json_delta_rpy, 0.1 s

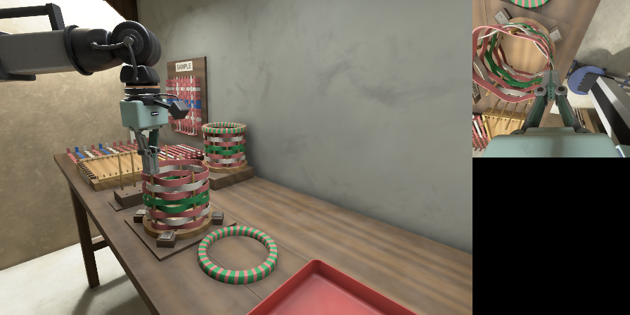R 553 -425 168, 1 -1 -100, -95 -31 0, 0. Base. Camera 364 -893 327, 65 71 -28, 74 -67 0

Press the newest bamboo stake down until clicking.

{"arm": {"position": {"x": 3.9, "y": 5.8, "z": 2.1}, "grip": 0.15}}
